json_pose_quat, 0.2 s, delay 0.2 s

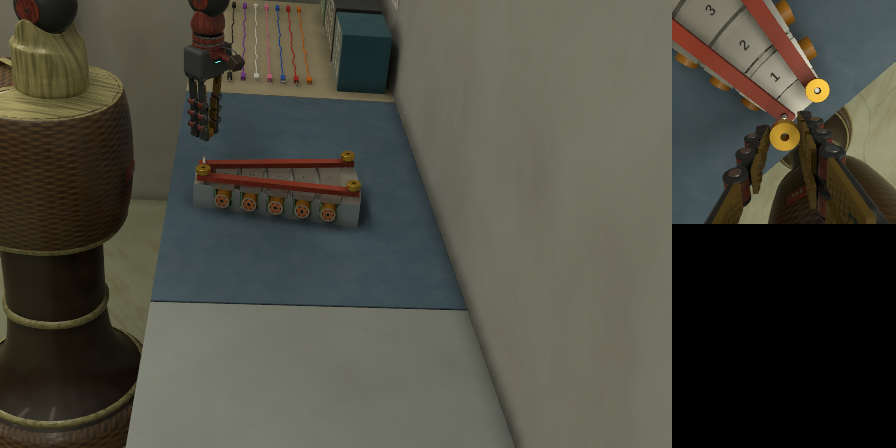R 390 -103 158, 0 0 -100, -56 -83 -1, 27. Base. Camera 657 -1738 935, 1 86 -51, 99 4 10
{"arm": {"position": [0.390, -0.103, 0.158], "rotation": [0.002, -0.955, 0.295, -0.002], "gripper": 0.027}, "base": [0.000, 0.000, 0.000]}

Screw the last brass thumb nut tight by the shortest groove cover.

{"arm": {"position": [0.387, -0.101, 0.152], "rotation": [0.005, -0.957, 0.290, 0.003], "gripper": 0.019}}
